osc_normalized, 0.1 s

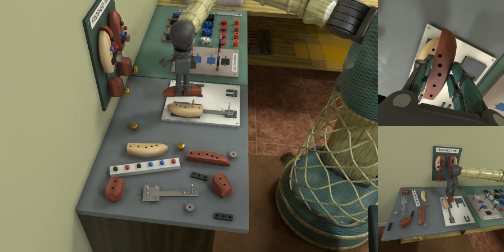R 585 -598 120, 0 0 -100, -73 -68 0, 40. Base. Camera 1350 99 953, -53 -46 -71, -66 75 2

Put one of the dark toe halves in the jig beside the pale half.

[-0.017, 0.013, -0.009, -0.003, -0.002, -0.057, 0.47, 0.000, 0.000, 0.000]
